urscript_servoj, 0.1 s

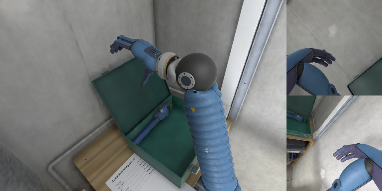R joints 157 16 -90 73 116 -105 61, 437 48 528, 0 0 -100, 100 0 0, 116, tips 15 -27 139, 23 111 142, 6 111 142, -11 111 137. L joints 91 16 7 69 -32 -70 4, 865 655 426, 55 56 -62, -43 -44 -79, 116, tips 15 27 139, 23 -111 142, 6 -111 142, -11 -111 137. Torso joints 429. Camera 412 611 656, 79 3 -62, -5 -99 -11
servoj([2.7461, 0.2741, -1.5778, 1.2713, 2.0201, -1.8366, 1.0569]) # right
rq_move(0) # right
set_thumb([0.015, -0.027, 0.139]) # right
set_index([0.023, 0.111, 0.142]) # right
set_middle([0.006, 0.111, 0.142]) # right
set_ring([-0.011, 0.111, 0.137]) # right
servoj([1.5903, 0.2757, 0.1207, 1.2095, -0.5529, -1.2232, 0.0764]) # left
rq_move(0) # left
set_thumb([0.015, 0.027, 0.139]) # left
set_index([0.023, -0.111, 0.142]) # left
set_middle([0.006, -0.111, 0.142]) # left
set_ring([-0.011, -0.111, 0.137]) # left
set_torso([0.429])

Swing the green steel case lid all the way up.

halt
